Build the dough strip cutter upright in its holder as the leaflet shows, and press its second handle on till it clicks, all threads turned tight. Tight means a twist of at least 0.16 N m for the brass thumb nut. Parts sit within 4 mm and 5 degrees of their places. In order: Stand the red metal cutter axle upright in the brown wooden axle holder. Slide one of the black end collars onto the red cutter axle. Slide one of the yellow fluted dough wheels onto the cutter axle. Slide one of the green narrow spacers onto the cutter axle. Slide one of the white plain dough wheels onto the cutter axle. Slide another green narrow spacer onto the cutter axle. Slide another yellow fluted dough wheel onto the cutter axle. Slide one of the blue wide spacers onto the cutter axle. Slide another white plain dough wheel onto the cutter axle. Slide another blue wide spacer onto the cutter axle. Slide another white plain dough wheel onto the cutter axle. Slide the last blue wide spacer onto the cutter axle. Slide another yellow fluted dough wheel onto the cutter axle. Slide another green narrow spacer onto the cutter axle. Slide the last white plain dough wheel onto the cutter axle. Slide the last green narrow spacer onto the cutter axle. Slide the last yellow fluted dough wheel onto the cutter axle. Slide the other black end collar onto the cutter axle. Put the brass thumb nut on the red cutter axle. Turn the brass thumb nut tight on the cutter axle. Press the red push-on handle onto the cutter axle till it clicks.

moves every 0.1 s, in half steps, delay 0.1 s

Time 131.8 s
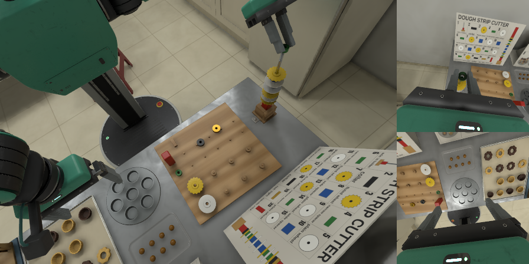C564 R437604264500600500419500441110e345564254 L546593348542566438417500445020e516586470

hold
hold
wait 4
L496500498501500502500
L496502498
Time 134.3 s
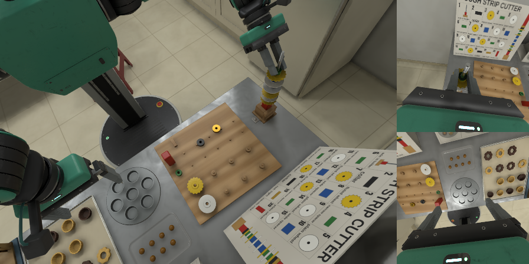C564 R437603265500600500419500441110e345564254 L546613348542567438417500445020e515588473

hold
hold
hold
L488482514
L472468527
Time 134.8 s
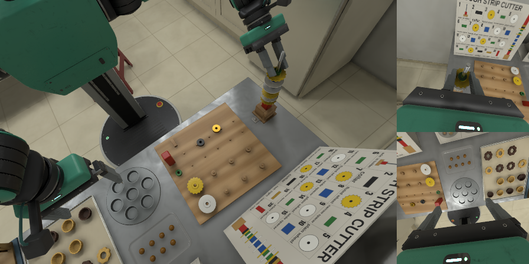C564 R437603265500600500419500441110e345564254 L546613348541567438417501445031e515588473

L440468523
L412482503500500500532
L411514460
L425544418e547486413
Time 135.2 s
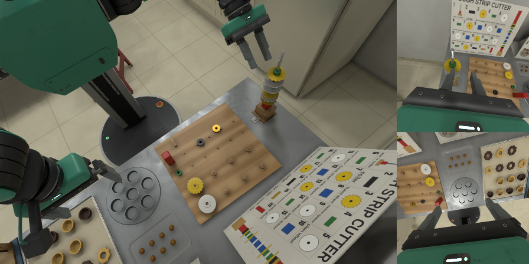C564 R437603265500600500419500441110e345564254 L532608350542566438417501444048e513588476

L435560397e555482388
L441562395e551490374
L440562398
L440562398
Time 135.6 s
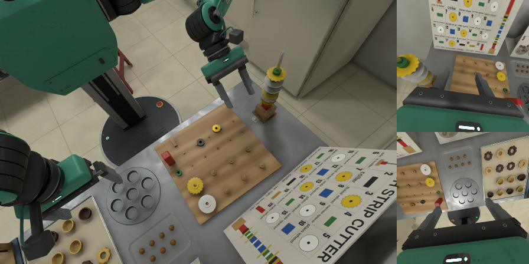C564 R437604264500600500419500441110e346564254 L518622328542567438417501444063e524586453

L441562395
L441562395
L441562395
L442560397e487532363
